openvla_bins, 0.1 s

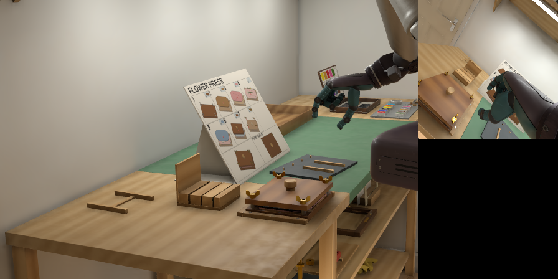R 291 -52 1588, -36 89 28, -91 -40 10, 32, tips 15 14 124, 15 79 125, 7 43 74, -10 40 66, -21 39 60. Base. Camera 505, -4 -98 -22

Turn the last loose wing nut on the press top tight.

128 128 128 128 128 128 84 128 128 128 128 128 128 128 128 128 128 128 128 128 128 128 128 128 128
